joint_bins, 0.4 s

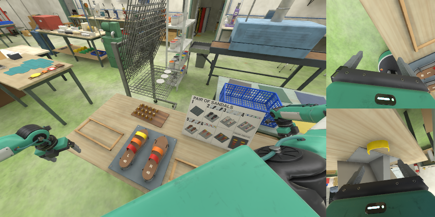R joints 37 89 -92 55 89 -83 -37, 104 -889 891, -76 -8 -65, 10 -99 0, 100. L joints 83 61 -104 105 -99 71 -133, 539 357 931, 0 0 -100, 3 -100 0, 105. Torso joints 734. Base. Head -23 46. Camera 128 -33 1526, 64 -27 -72, -39 -92 0

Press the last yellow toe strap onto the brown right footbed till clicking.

114 113 122 110 141 142 127 232 128 128 128 128 128 128 128 243 128 128 128 128 128 128
